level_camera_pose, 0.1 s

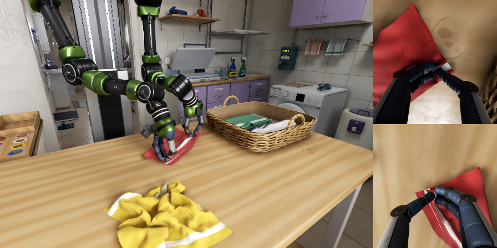R -77 366 610, -2 100 2, -71 -3 70, 1, tips 0 -10 143, 12 9 145, -12 9 145. L 31 368 830, -2 100 0, 90 2 43, 1, tips 0 9 143, 12 -9 145, -12 -9 145. Base. Camera 1263, 0 36 93, 100 0 0
R481592402498600502429497570001t500500500i500500500m500500500 L508592458498600500590502543001t500500500i500500500m500500500 B500500500

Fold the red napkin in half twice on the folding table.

R481592402498600502429497570029t500486503i500514501m500514501 L509592458498600500590502543032t500518502i500484501m500484501
